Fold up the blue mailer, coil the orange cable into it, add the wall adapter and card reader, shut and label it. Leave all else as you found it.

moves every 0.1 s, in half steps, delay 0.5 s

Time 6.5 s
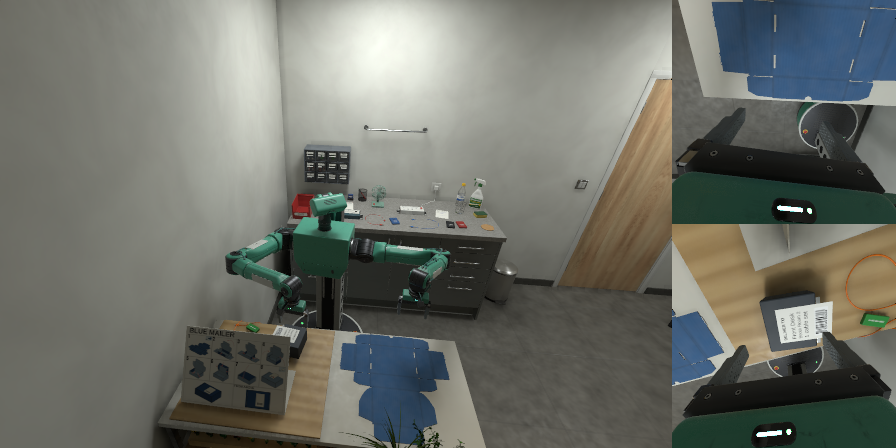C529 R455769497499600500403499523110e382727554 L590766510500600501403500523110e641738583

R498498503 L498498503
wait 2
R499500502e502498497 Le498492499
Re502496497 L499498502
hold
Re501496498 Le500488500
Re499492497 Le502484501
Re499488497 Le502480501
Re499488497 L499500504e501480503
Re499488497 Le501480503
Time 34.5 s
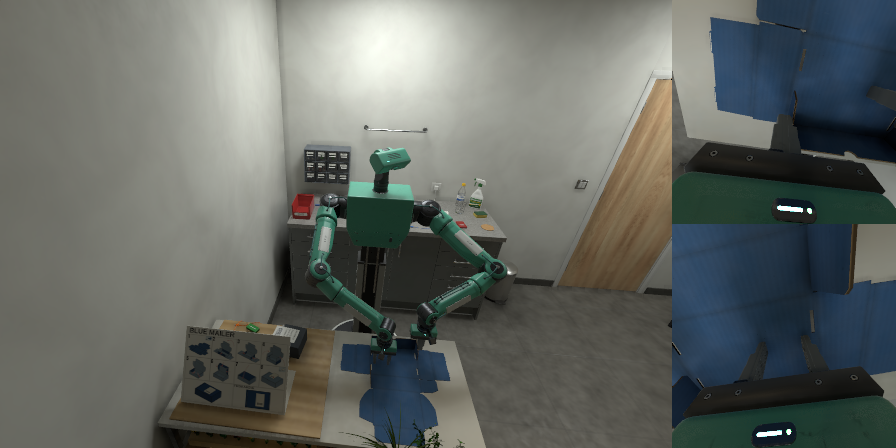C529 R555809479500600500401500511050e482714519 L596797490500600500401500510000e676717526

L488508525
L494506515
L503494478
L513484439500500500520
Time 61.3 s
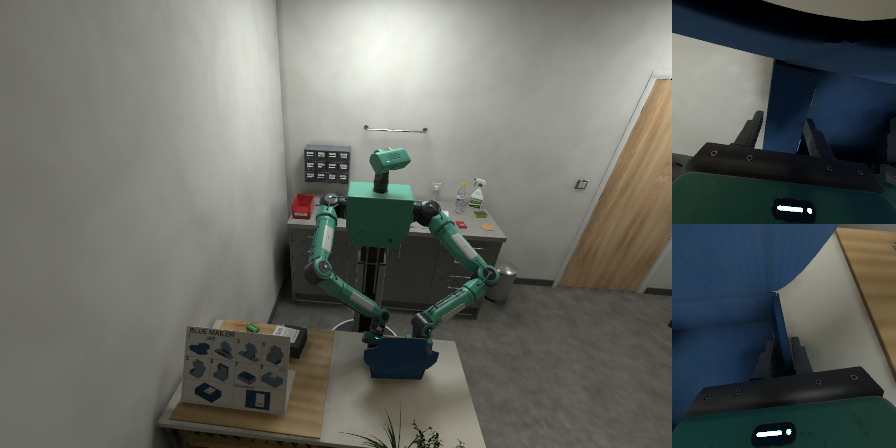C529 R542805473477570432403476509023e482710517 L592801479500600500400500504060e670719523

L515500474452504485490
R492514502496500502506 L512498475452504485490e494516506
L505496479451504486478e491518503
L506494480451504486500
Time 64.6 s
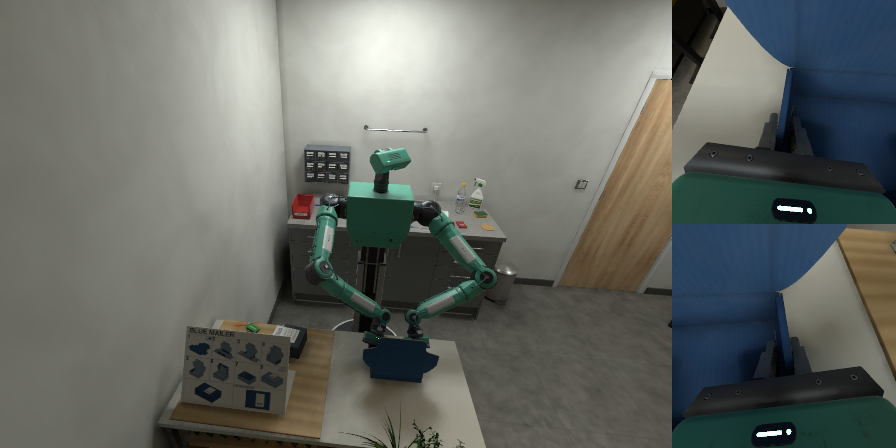C529 R542805473475569432403476510022e483710517 L596805469510571431403521507020e671727529

hold
hold
hold
R496498488494490501514 L492504502489498498511
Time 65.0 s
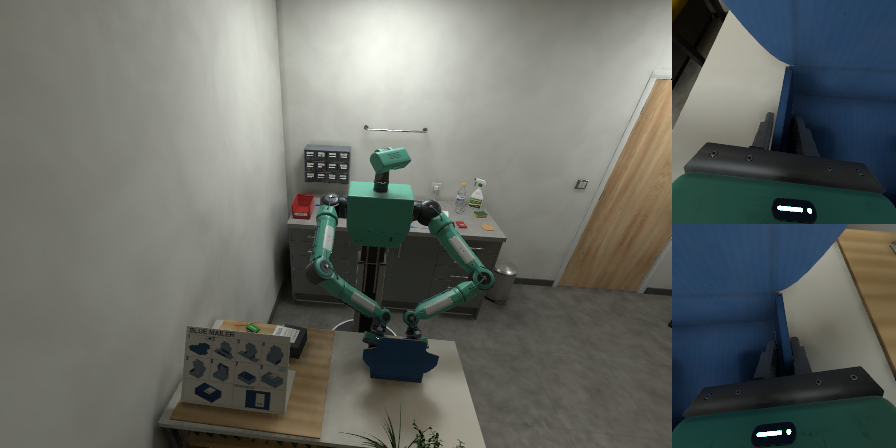C529 R542805473475569432404476510022e483710517 L596806469513571431403523506025e670728529

R497484476494484501500 L491480503491498499500e499500497
R494474477497488501500 L493456510500496500500e507484493
R499468502505496496500 L500432522513494502500e518464491
R504452522514502490500 L508410542534488506500e530446491
R502436533524504485500 L515396553552488513500e539432492
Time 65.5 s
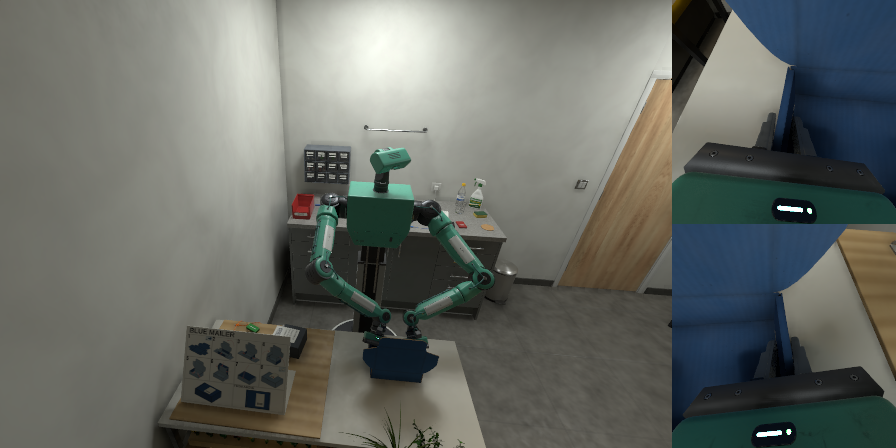C529 R542805473477570432403476508034e483710517 L596805470514571431403524505036e670728528

R493420539538506480500 L522388553553494519500
R476416542547510476500 L531392550544502520500
R437436540536516476500 L544398546537514517500
R396464536519522479500 L556400545532526514500
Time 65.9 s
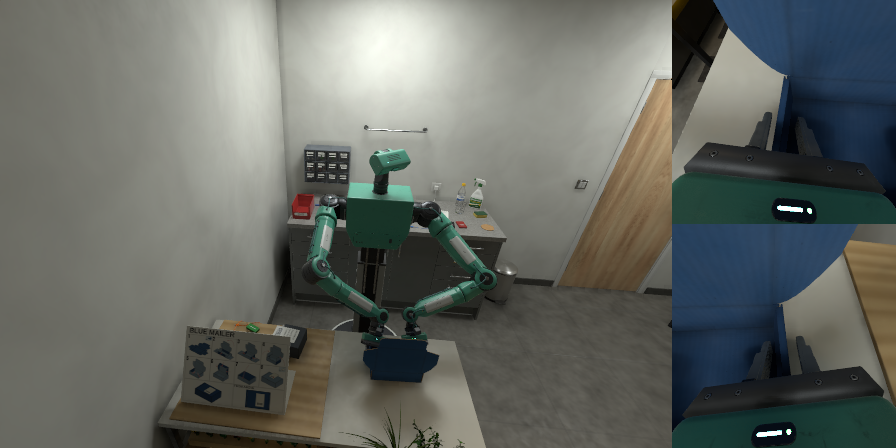C529 R541800470481571433403477503036e478703516 L595796472515576437403523504036e674721527

R370484535510528485500 L572402544525536510500
R366488535508532488500 L582408543518542505500
R368490534507534493500 L577426535513540502500
R369490533507534497490 L565446525507534500500
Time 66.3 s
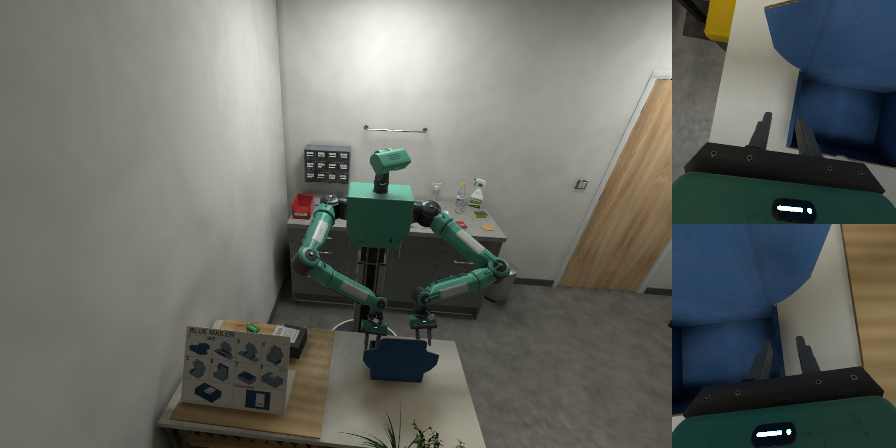C529 R537783479490590457400492506036e461690518 L603772484504595469401508510036e688707532

R371492531508534498500 L537472513503522499500
R369492530508536498500e421480570
R368494531507538497500e425480575
R369494533507538497500e430482578
